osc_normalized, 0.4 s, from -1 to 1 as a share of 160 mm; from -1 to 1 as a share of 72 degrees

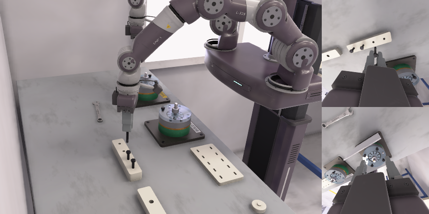R 349 -379 1053, 0 0 -100, -33 -94 0, 56. L 530 39 969, 1 0 -100, -48 -88 -1, 12. Base. Camera 829 889 1527, -38 -79 -47, -91 41 6

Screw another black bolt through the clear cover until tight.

[-0.002, -0.002, 0.000, 0.000, 0.000, 0.000, -0.19, -0.324, -0.098, 0.149, -0.004, -0.004, 0.526, 1.00, 0.000, 0.000, 0.000]
